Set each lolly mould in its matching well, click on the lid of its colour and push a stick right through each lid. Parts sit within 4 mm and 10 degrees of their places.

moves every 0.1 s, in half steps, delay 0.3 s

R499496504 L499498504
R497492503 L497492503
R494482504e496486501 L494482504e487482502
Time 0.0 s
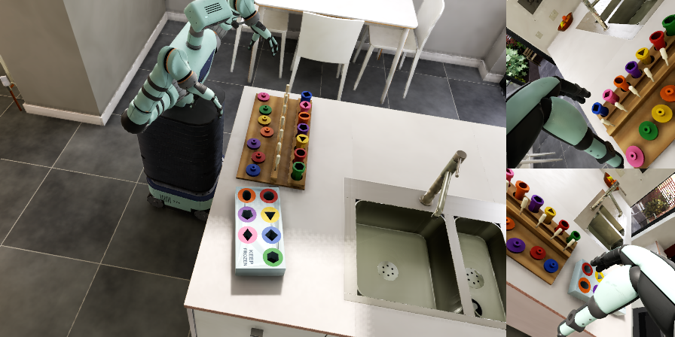C551 R477718479500600500596500473081t513490603i518589604m503590605e414734480 L524716568500600500404500527081t513510603i518411604m503410605e513688648

R494470504e490472503 L494470504499500497500e478464503
R492460506499500497500e486460504 L492460506e477454505
R492452506e489454502 L492454506e478452501
R494444504e494446504 L497446503e479450499
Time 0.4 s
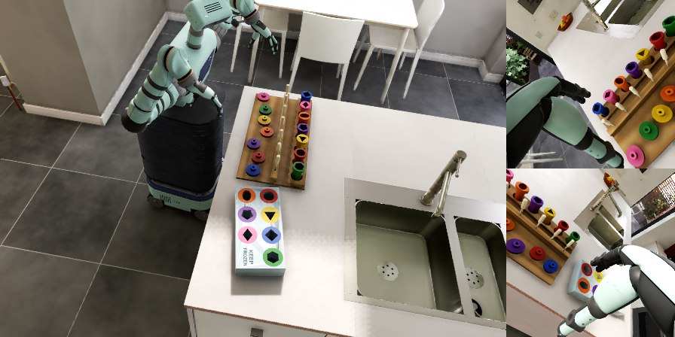C551 R476715479500600500596500473081t513490603i518589604m503590605e414733480 L524714568500600501404500527081t513510603i518411604m503410605e512686648

R499448504e494446504 L501450503e482454498
R501454503e492452504 L501456503e486458497
R501458503e490456503 L501460503e488460498
R499456504e490454503 L499458502e488460498
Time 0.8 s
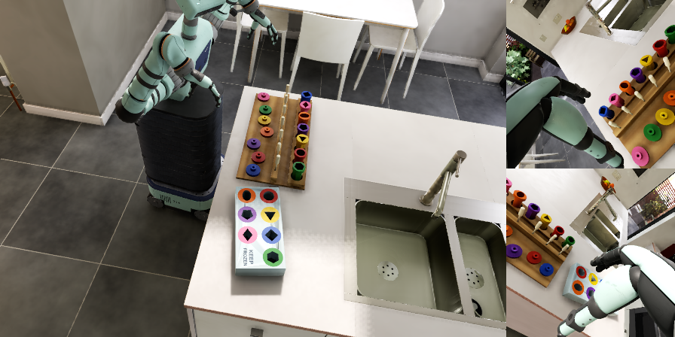C551 R475705479501600500596499473081t513490603i518589604m503590605e412723481 L522703569501600500404501527081t513510603i518411604m503410605e506675649

R497458503e490456503 L499460504e490460499
R497458503e490456503 L499458504e490460499
R499458504e490456503 L499460504e492460497
R501458504e490454503 L499460504e492460497
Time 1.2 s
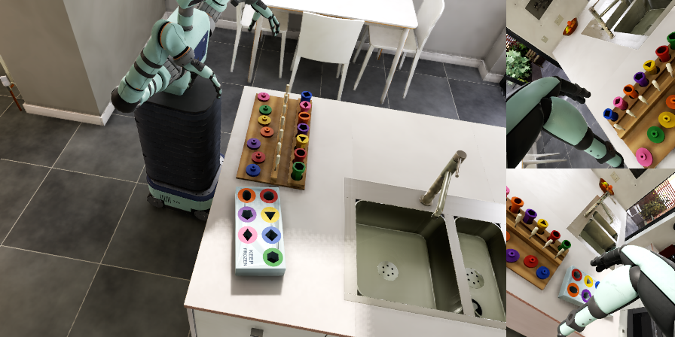C551 R475696479500600500596500473081t513490603i518589604m503590605e410712482 L523694569501600500404501527081t513510603i518411604m503410605e503666649

R501458503e490454503 L499458502e491460497
R499456502e492454504 L501458503e491460495
R499456504e492454504 L501458503e492462497
R499458504e492456504 L499460504e495462496
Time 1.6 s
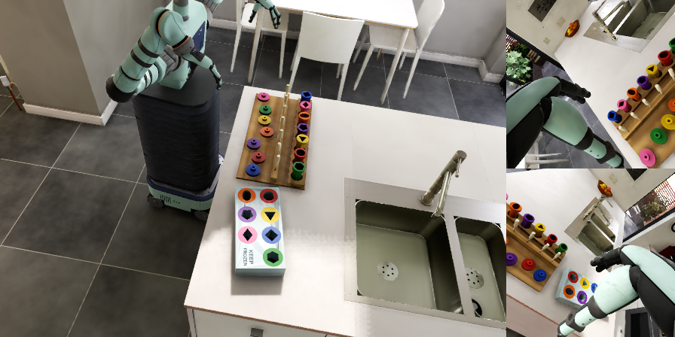C551 R476687479500600500596500473081t513490603i518589604m503590605e409702483 L523685569501600500404501527081t513510603i518411604m503410605e500657649

R499460502e493456502 L499460504e495462496
R501458504500500500500e493454502 L501458503e493460496
R501458504e495454503 L501458503e495460496
R499460502e493456502 L499460502499500502500e497462497
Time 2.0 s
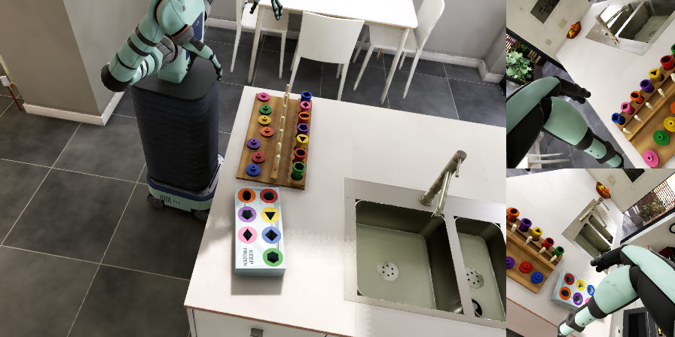C551 R476678479500600500596500473081t513490603i518589604m503590605e407692484 L523677568501600500404501527081t513510603i518411604m503410605e499648649

R499466502500500500500e491460501 L499468502e499462497
R499476502e494472498 L501478504e501470498
R501486503 L501488504
hold
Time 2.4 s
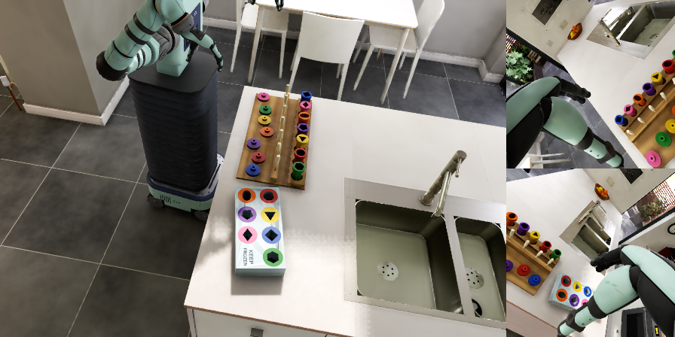C551 R476670479500600500596500473081t513490603i518589604m503590605e406682484 L524668568500600500404500527081t513510603i518411604m503410605e498639649

R499496504
hold
hold
hold
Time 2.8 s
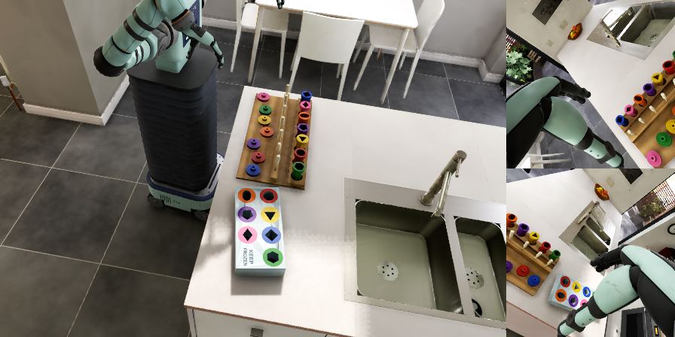C551 R477668479500600500596500473081t513490603i518589604m503590605e405678484 L524667568500600500404500527081t513510603i518411604m503410605e498635649

B500498500
B501493499
B501487499
B502481499
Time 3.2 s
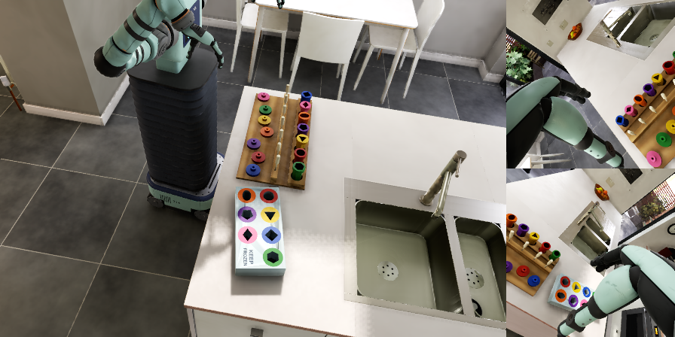C551 R476668479500600500596500473081t513490603i518589604m503590605e405678484 L524667568500600500404500527081t513510603i518411604m503410605e498635649

R496500492 B503475498
B503469497
B503463497
B504458496
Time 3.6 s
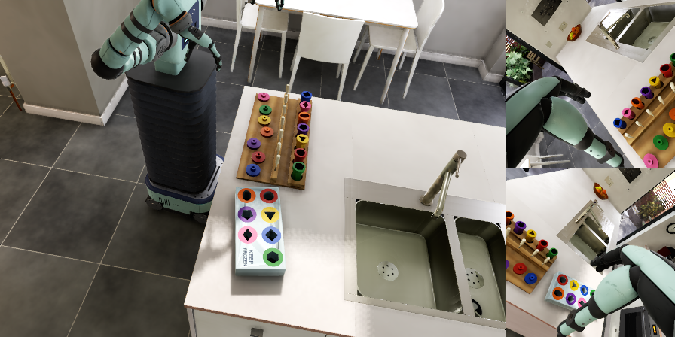C551 R475668473500600500596500473081t513490603i518589604m503590605e404678479 L523667563500600500404500527081t513510603i518411604m503410605e497635644

B505454496
B505450496
B505445495
B506442495
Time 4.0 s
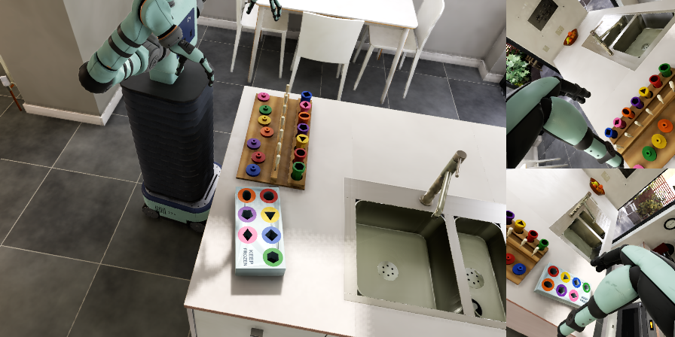C551 R470668455500600500596500471081t513490603i518589604m503590605e399678464 L519667544500600500404500529081t513510603i518411604m503410605e494635627

B506439495
B506437494
B506434494
B506433494
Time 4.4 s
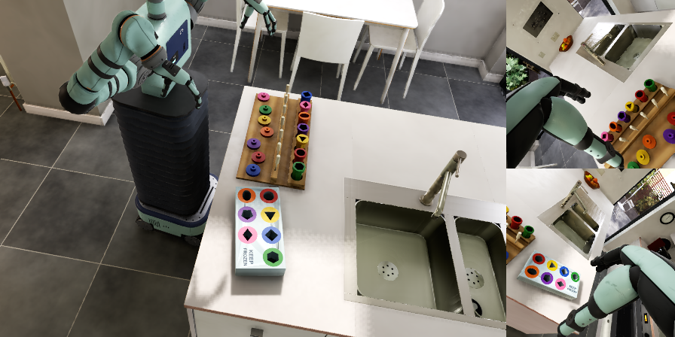C551 R464668431500600500595500470081t513490603i518589604m503590605e393678441 L514667519500600500405500530081t513510603i518411604m503410605e490635603

B506433495
B507434495
B507434494
B507434494
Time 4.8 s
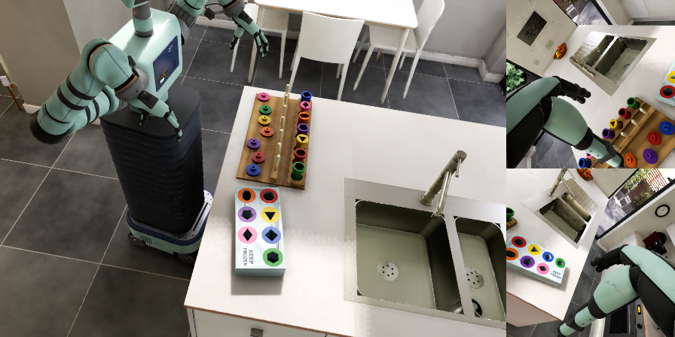C551 R455668401500600500595500468081t513490603i518589604m503590605e385678414 L507667488500600500405500532081t513510603i518411604m503410605e485635574

B506436494
B506438495
B506441495
B505444495
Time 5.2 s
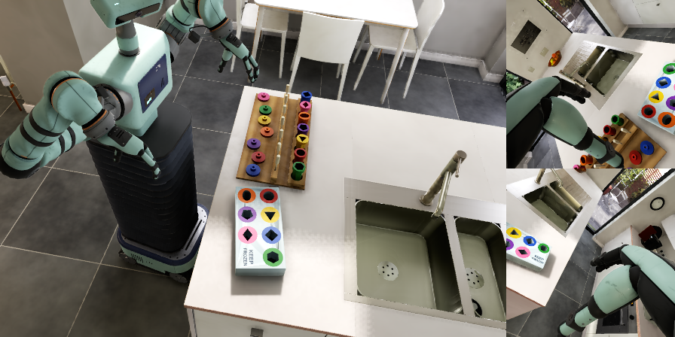C551 R447668372500600500594500467081t513490603i518589604m503590605e376678386 L500667458500600500406500533081t513510603i518411604m503410605e479635545

B505448495
B505452496
B504457497
B503462497
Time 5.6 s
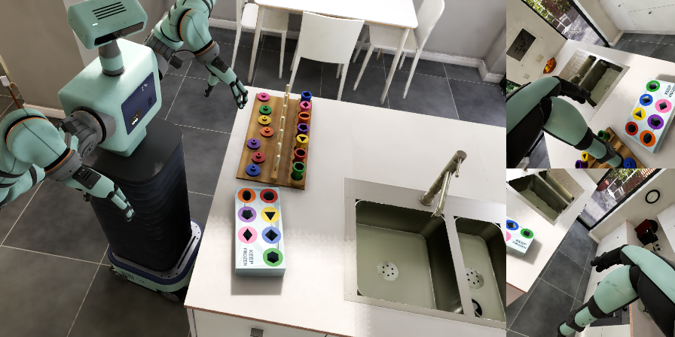C551 R438668346500600500594500465081t513490603i518589604m503590605e368678361 L492667432500600500406500535081t513510603i518411604m503410605e473635518

B503467497
B503472497
B502479498
B502485499
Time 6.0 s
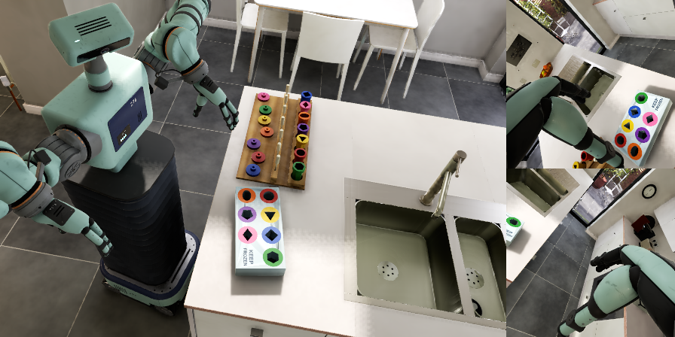C551 R432668328500600500593500464081t513490603i518589604m503590605e362678342 L487667413500600500407500536081t513510603i518411604m503410605e469635499

B501491499
hold
hold
hold
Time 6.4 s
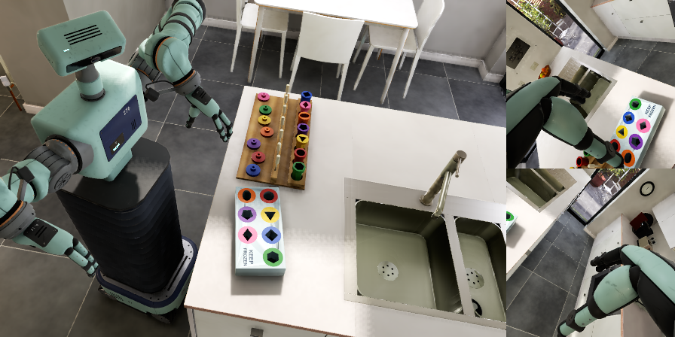C551 R429668320500600500593500464081t513490603i518589604m503590605e358678333 L484667404500600500407500536081t513510603i518411604m503410605e466635489

hold
hold
hold
hold
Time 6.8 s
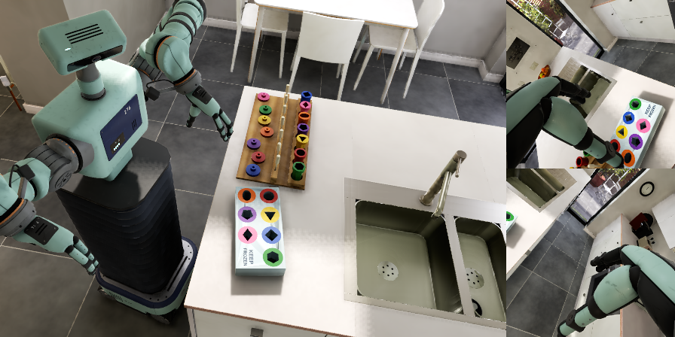C551 R429668321500600500593500464081t513490603i518589604m503590605e358678332 L485667405500600500407500536081t513510603i518411604m503410605e466635488

hold
hold
hold
hold
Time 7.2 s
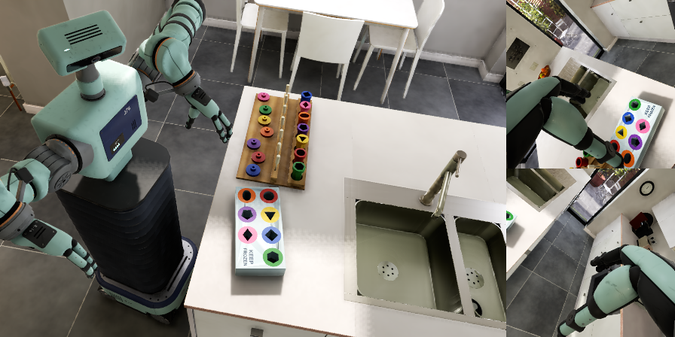C551 R428668319500600500593500464081t513490603i518589604m503590605e358678332 L484667404500600500407500536081t513510603i518411604m503410605e466635487

Li501500500m501500500
Li502500500
R497498501 Lm502500500
hold
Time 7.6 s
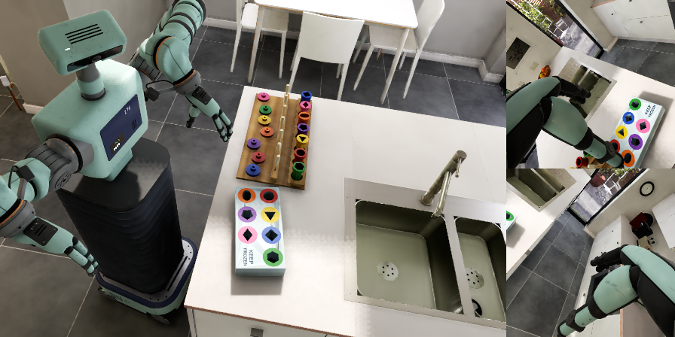C551 R429668320500600500593500464081t513490603i518589604m503590605e358678332 L484667405500600500407500536081t513510603i518411604m503410605e466635487

hold
hold
hold
B501500498
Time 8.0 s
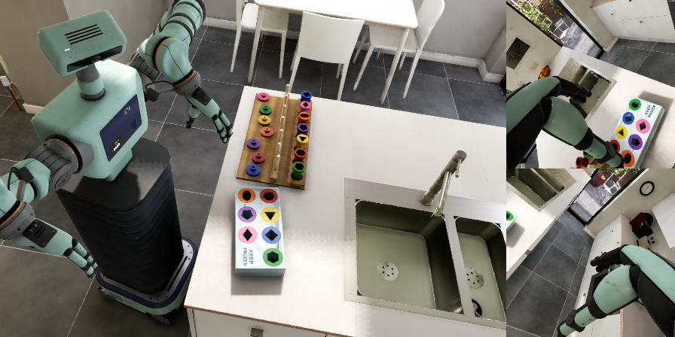C551 R428668320500600500593500464081t513490603i518589604m503590605e358678332 L484667404500600500407500536081t513510603i520411604m505411605e466635487

B505501488
B512502473
B516502463
B514502468
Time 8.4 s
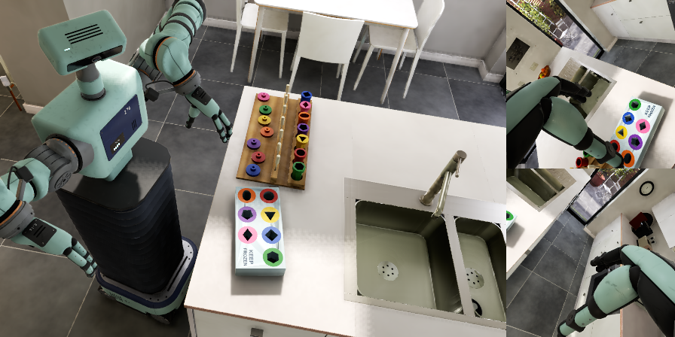C551 R428668320500600500593500463081t513490603i518589604m503590605e358678332 L484667404500600500407500537081t513510603i520411604m505411605e466635487

B508501483
hold
hold
hold
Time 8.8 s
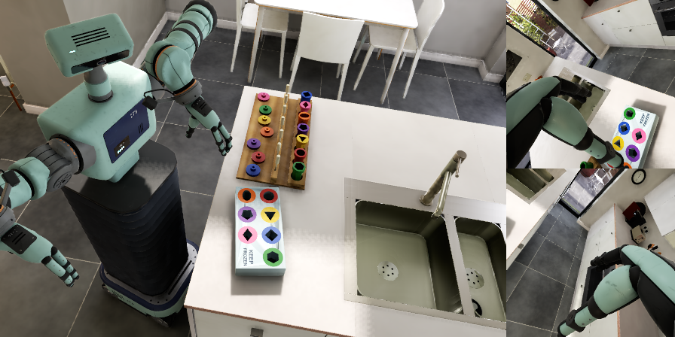C551 R422669316500600500589500455081t513490603i518589604m503590605e352678335 L486667394500600500411500545081t513510603i520411604m506411605e474635480

L494496506
hold
hold
hold
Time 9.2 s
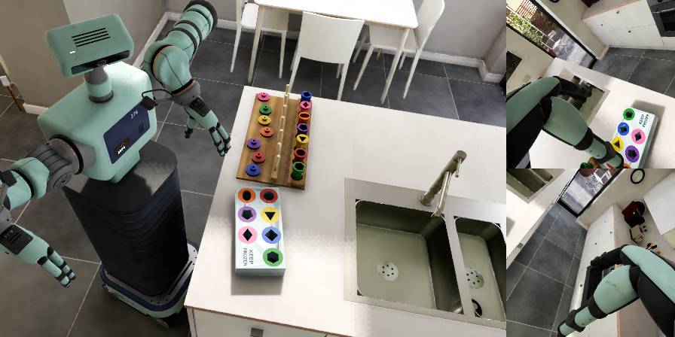C551 R420668316501600500589499455081t513490603i518589604m503590605e351679335 L484666395500600500411500545081t513510603i520411604m506411605e475635479

hold
hold
hold
Le520518490
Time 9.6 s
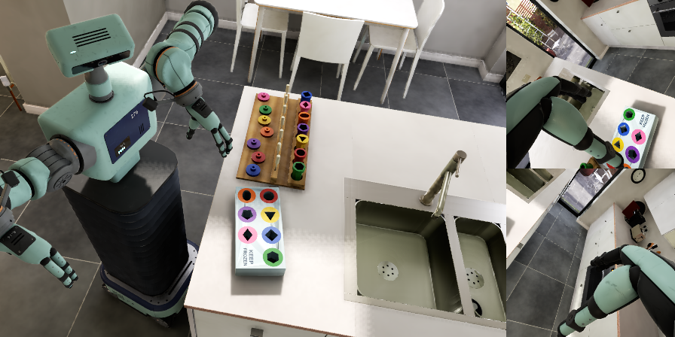C551 R421668316500600500589500455081t513490603i518589604m503590605e352678335 L485667394500600500411500545081t513510603i520411604m506411605e475635479

Le542536481
Le546546476
Le541548472
Le536550468
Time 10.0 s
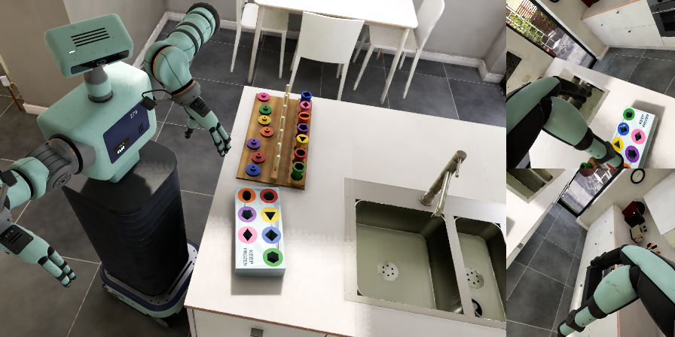C551 R420668316500600500589500455081t513490603i518589604m503590605e352678335 L484667394500600500411500545081t513510603i520411604m506411605e477637478

Le531550466
Le523544470
hold
hold
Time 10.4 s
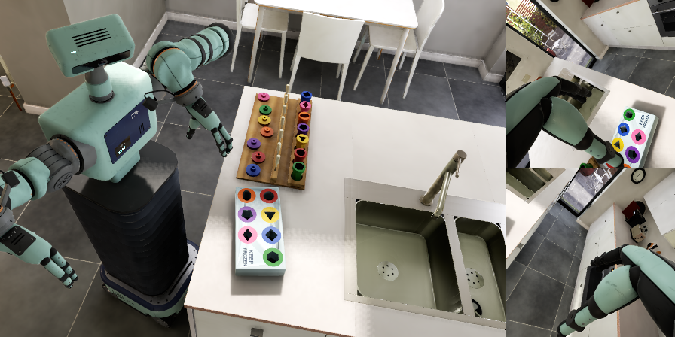C551 R421668316500600500589500455081t513490603i518589604m503590605e352678335 L485667394500600500411500545081t513510603i520411604m506411605e486647473

hold
L501498504
Li500501501
L511510516t500494501i500509501m500506500
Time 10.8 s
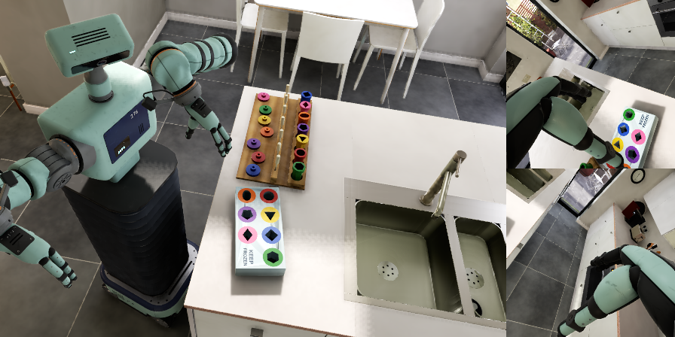C551 R421668316500600500589500455081t513490603i518589604m503590605e352678335 L485667394500600500411500545081t513510603i520411604m506411605e489653469

L529528533500498500500t500489501i500513501m500512500
L548544550500496500500t500492501i500511500m500512500e549536542
L559554562500496500500t500495500i500503499m500505500e556548553
L564558566500496500500t500495500i500501500m500504500e554552558
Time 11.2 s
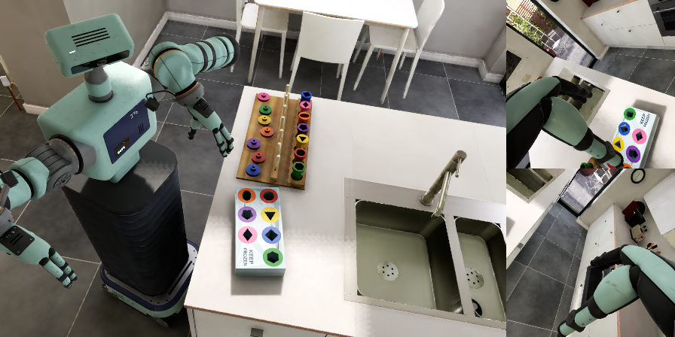C551 R421668316500600500589500455081t513490603i518589604m503590605e352678335 L487669396500600500411500545080t513508604i520416606m505413605e490653471

L564558566500496500500t500490501i500504501m500504500
L561560563502496501500t500498500i500501500m500502500
L559560562502496501500t500494500i500504500m500503500
L561558563500496500500t500502500i500499500m500499500e532566561
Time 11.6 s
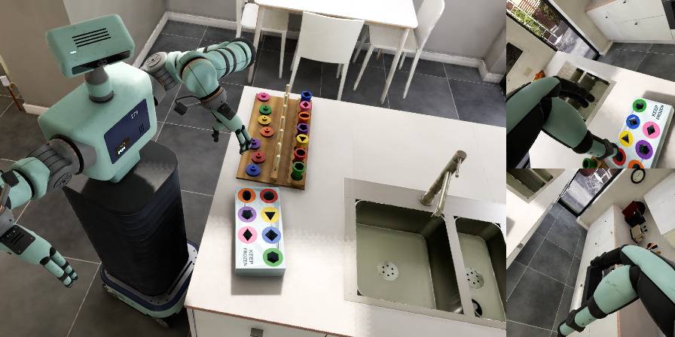C551 R421668316500600500589500455081t513490603i518589604m503590605e352678335 L500681409500600499410500543063t513499605i520423605m505423605e502663483

L563560564500496500500t500502500e528574562
L564560566m500499500e520574560
L564560566502496501500e514572564
L565560564500494500500e506572563
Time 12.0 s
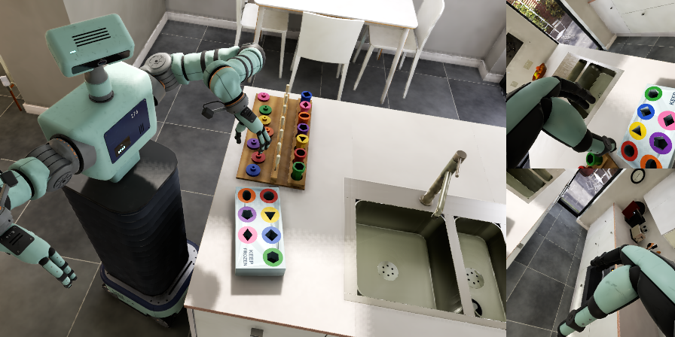C551 R421668316500600500589500455081t513490603i518589604m503590605e351678335 L514695422500600499408500540057t513495605i520426606m505425605e511676497

L563562564e500574561
L561560563501496498500e495572559
L562560565503496499500e490568556
L563558564500496500500
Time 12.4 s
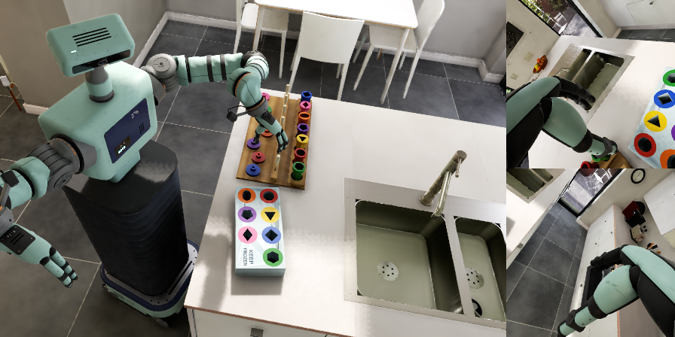C551 R421668316500600500589500455081t513490603i518589604m503590605e351678335 L528709435500600499407500537060t513497605i520425606m505424605e514692511

L563560564500496500500
L561562563501496498500
L560562560501496498500
L555564557500496500500
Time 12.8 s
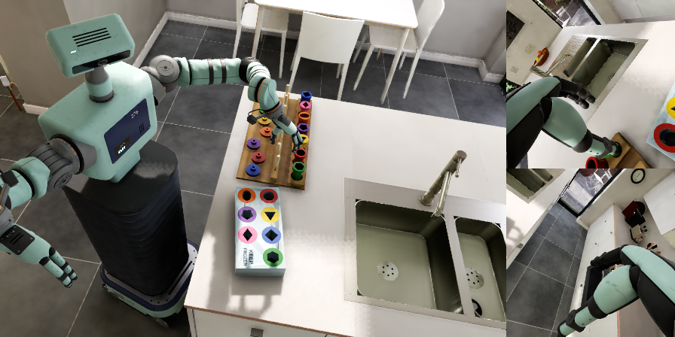C551 R421668316500600500589500455081t513490603i518589604m503590605e352678335 L542723449499600499406500535060t513497605i520425606m505424605e512707524

L548566550501496498500
L541566541e479546518
L533566534501498498500
L525568527500498500500
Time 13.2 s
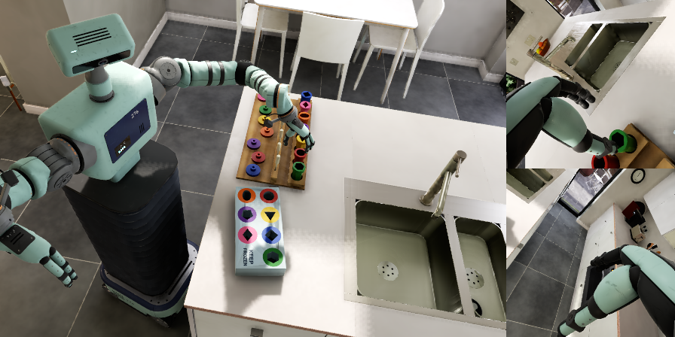C551 R421668316500600500589500455081t513490603i518589604m503590605e352678335 L555737461500600500405500532060t513497605i520425606m505424605e507717533

L518568521
L512564515
L506560508
L501542504
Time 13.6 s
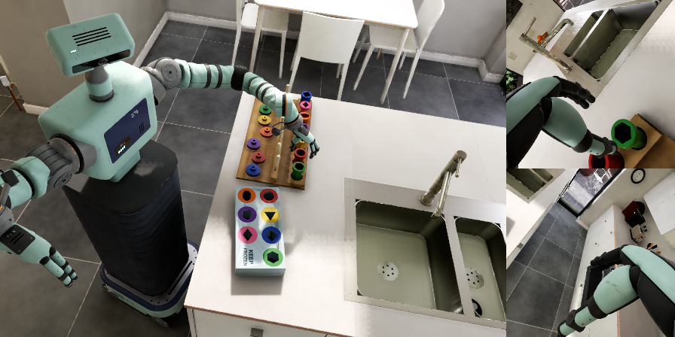C551 R421668316500600500589500455081t513490603i518589604m503590605e351678335 L562753468500600500405500531060t513497605i520425606m505424605e503726537

hold
L497500501
hold
hold
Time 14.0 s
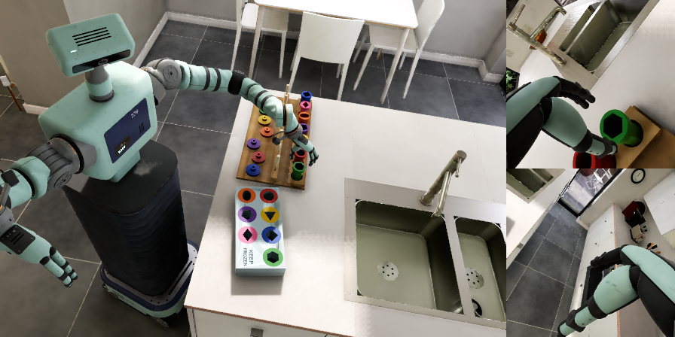C551 R421668316500600500589500455081t513490603i518589604m503590605e351678335 L564764469500600500405500531060t513497605i520425606m505424605e500732537

hold
hold
L497494503
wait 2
L499500502
L498516499
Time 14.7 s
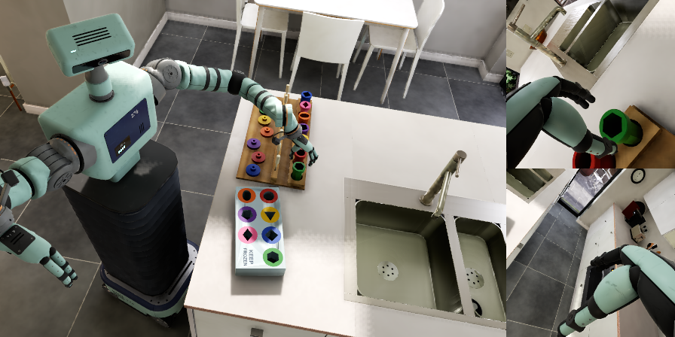C551 R421668316500600500589500455081t513490603i518589604m503590605e351678335 L564764469500600500405500531060t513497605i520425606m505424605e500732538

L499534497
L499542497
L497538501
L497522501
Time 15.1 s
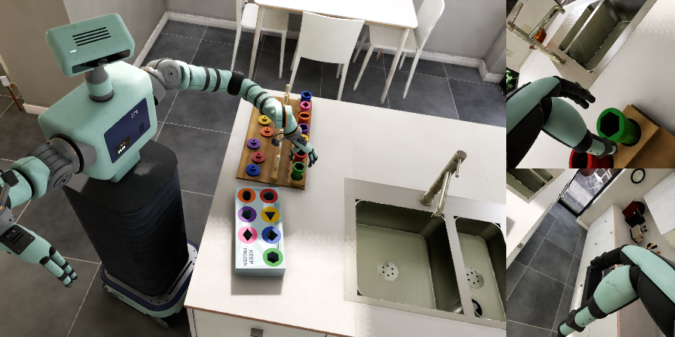C551 R421668316500600500589500455081t513490603i518589604m503590605e351678335 L564766469500600500405500531060t513497605i520425606m505424605e500733537

hold
hold
hold
Lt500497500i500503500m500505500
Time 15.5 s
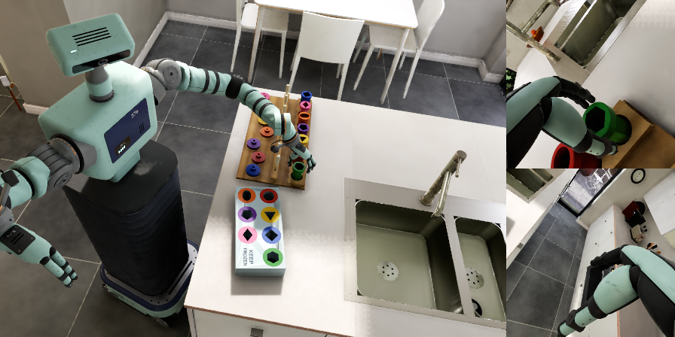C551 R421668316500600500589500455081t513490603i518589604m503590605e351678335 L564773469500600500405500531060t513497605i520425606m505424605e498737537

hold
Lm500505500
Lt500497500i500503500m500505500
Li500503500m500505500
Lt500497500i500503500m500505500
Lt500497500i500504500m500505500
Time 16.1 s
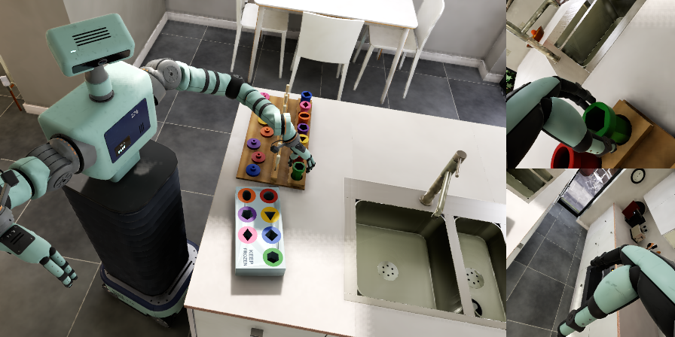C551 R421668316500600500589500455081t513490603i518589604m503590605e351678335 L564773469500600500405500531054t513495605i520427606m505429605e498737537

Lt500497500i500504500m500505500
Lt500502500i500504500m500501500
Li500505500
Li500505500m500499500
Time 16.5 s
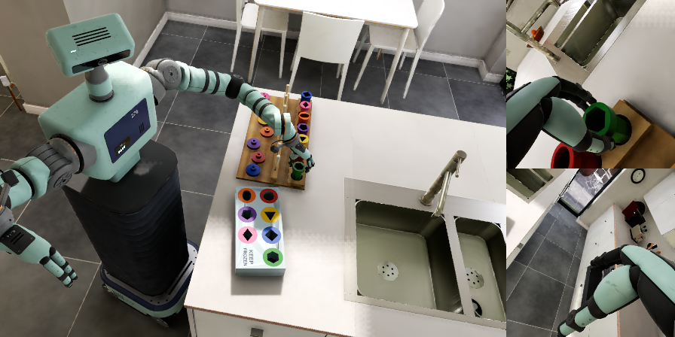C551 R421668316500600500589500455081t513490603i518589604m503590605e351678335 L564773469500600500405500531047t513492605i520431606m505434605e498737537

Lt500502500i500506500
Lt500500499i500502500m500501500
Lt500494500i500503499m500504499
Lt501487499i500504498m500506498
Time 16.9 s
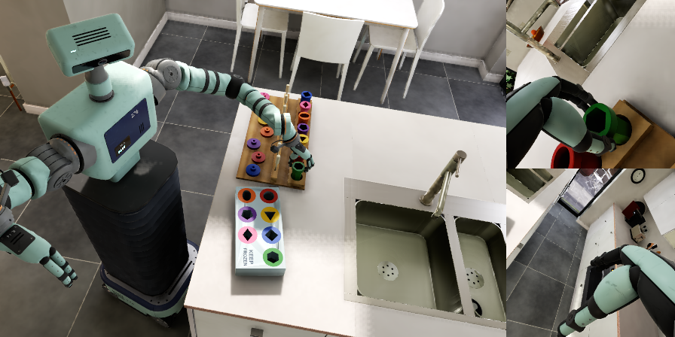C551 R421668316500600500589500455081t513490603i518589604m503590605e351678335 L564773469500600500405500531046t513494605i520436606m505435606e498737537

Lt501485499i500506498m500507498
L499480502m500505499
L499448502t501486499i499508499m500507499
L494428487500502500500
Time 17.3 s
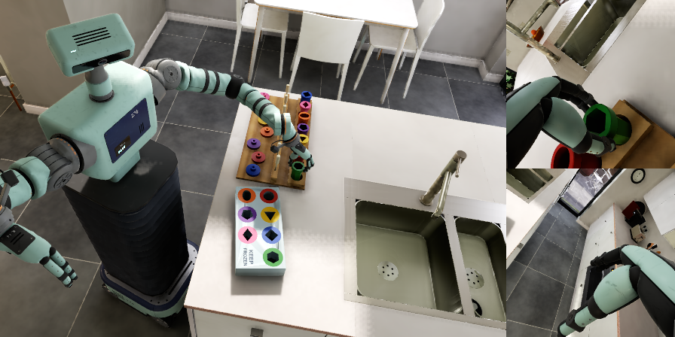C551 R421668316500600500589500455081t513490603i518589604m503590605e351678335 L564773469500600500405500531043t513493605i520438605m505437605e498737537

L484426459500508500500
L478442429500512500500
L474470409500516500500
L471488399500520500500
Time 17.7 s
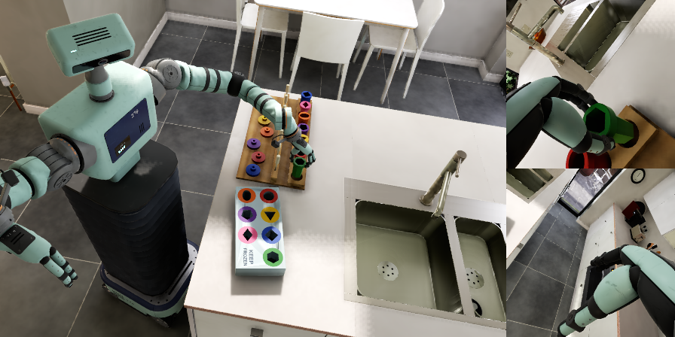C551 R421668316500600500589500455081t513490603i518589604m503590605e351678335 L563764468500600500405500532042t513492605i520438605m506438605e500733536

L469492399500520500500
L468494401498520499500t500488499i499507499m500506498
L468496401498520499500t500489499i499506499m500505498
L468494401500520500500t500490500m500505499
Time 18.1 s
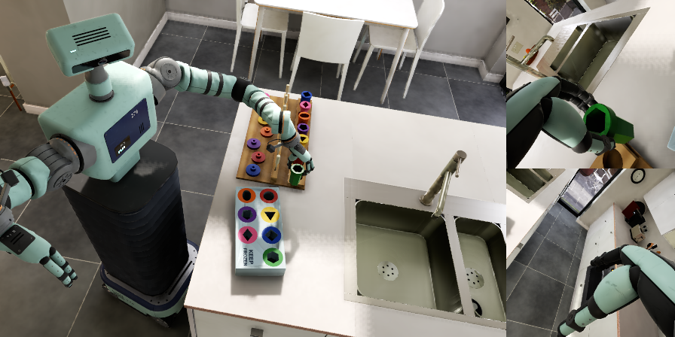C551 R421668316500600500589500455081t513490603i518589604m503590605e351678335 L558757449500600500409500543042t513492605i520438605m506438605e506731524

L468494401500518500500t501489499
L468494401498518499500t501487499
L469494399498520499500t501485499i499507499m500506498
L468496401498520499500
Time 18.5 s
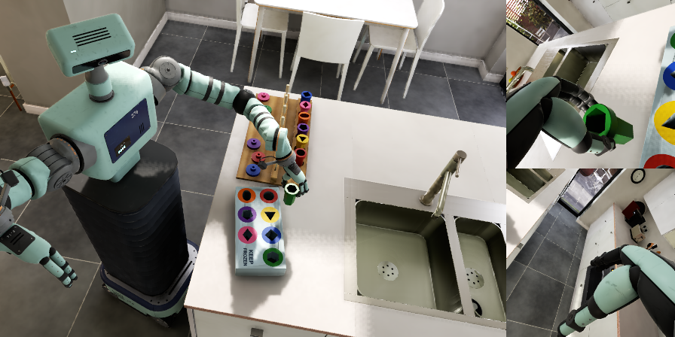C551 R421668316500600500589500455081t513490603i518589604m503590605e351678335 L551756426500600501417500556042t513493604i520438605m506438605e508732507

L470496401498520499500
L469496403498518499500
L471496406498518499500
L476504422498516499500
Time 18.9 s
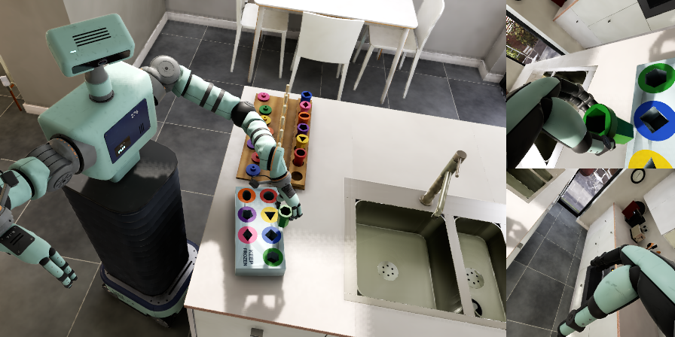C551 R421668316500600500589500455081t513490603i518589604m503590605e351678335 L545756403500600501426500567042t513493605i520438605m506438605e508730489

L483520446498512499500
L489522469498506499500
hold
Lt501488499
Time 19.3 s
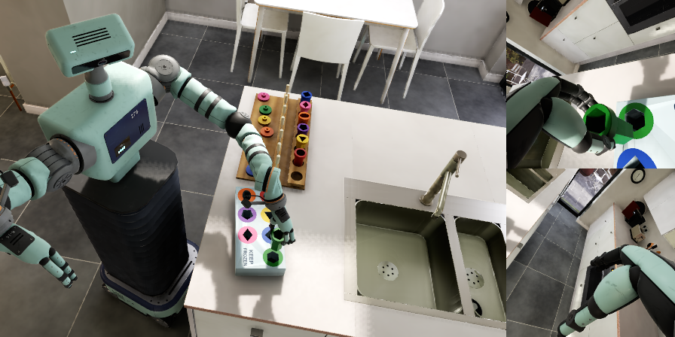C551 R421668316500600500589500455081t513490603i518589604m503590605e351678335 L538757383500600501436499577042t513493605i520438605m506438605e503725471

Lt501490499i500506499m499505499
L499498504
Lm500504499
Li499505499
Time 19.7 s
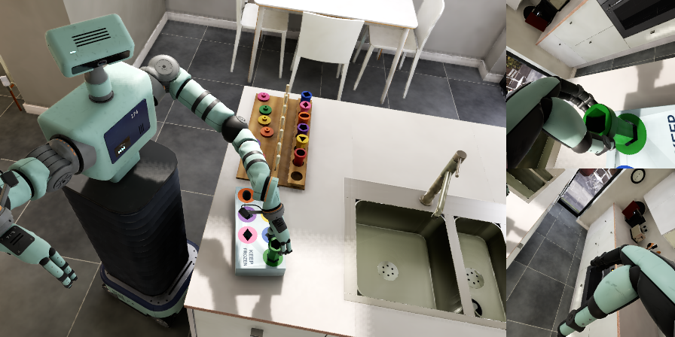C551 R421668316500600500589500455081t513490603i518589604m503590605e351678335 L537760378500600500438500578042t513493605i520438605m506438605e501725467

hold
hold
hold
L497504501503500499500
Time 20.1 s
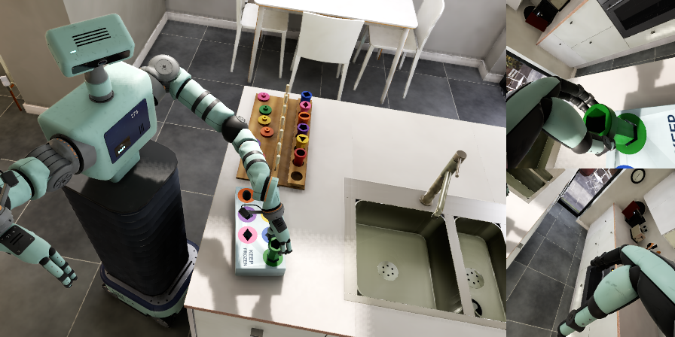C551 R421668316500600500589500455081t513490603i518589604m503590605e351678335 L537760378500600500438500578042t513493604i520438605m505438605e501726467

L498510499
L498512499503500499500
L497516501
L499530504
